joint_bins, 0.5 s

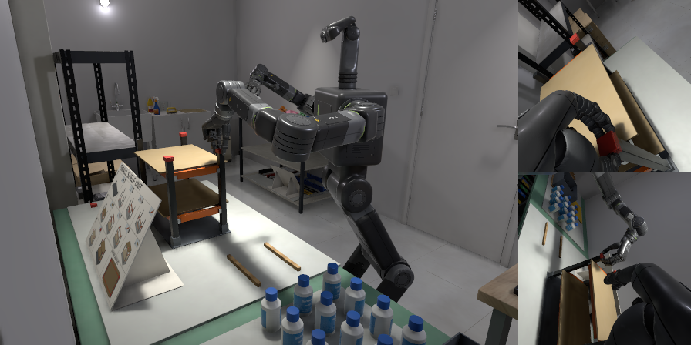R joints 134 103 -103 109 -39 83 101, 303 -374 409, 46 30 -84, -6 95 30, 96, tips 15 -12 123, 23 106 124, 7 106 125, -10 40 66, -21 39 59. L joints 88 40 -72 106 91 -69 3, 443 58 318, 1 1 -100, -45 89 0, 23, tips 15 -28 125, 24 -65 125, 6 -66 126, -10 -41 61, -21 -40 55. Torso joints 388. Base. Camera 463 1211 598, -12 -95 -30, -99 13 0

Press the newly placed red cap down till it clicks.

128 128 128 128 128 128 128 255 128 128 128 128 128 128 128 128 128 128 128 128 128 128 128 129 128 129 128 129 127 128 22 128 132 129 128 127 128 128 127 128 128 127 126 127 127 126 128 128 128 128
